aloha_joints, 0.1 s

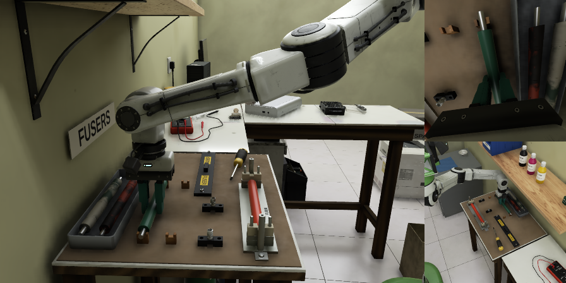R joints -52 68 96 55 -75 -73 82, 877 188 23, 0 0 -100, 100 4 0, 22. Torso joints 423. Base. Camera 698 876 398, 7 -95 -31, -100 -7 0
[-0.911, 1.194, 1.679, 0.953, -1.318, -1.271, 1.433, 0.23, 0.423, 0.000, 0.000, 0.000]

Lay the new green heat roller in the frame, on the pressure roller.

[-0.915, 1.200, 1.676, 0.966, -1.318, -1.279, 1.427, 0.00, 0.423, 0.000, 0.000, 0.000]
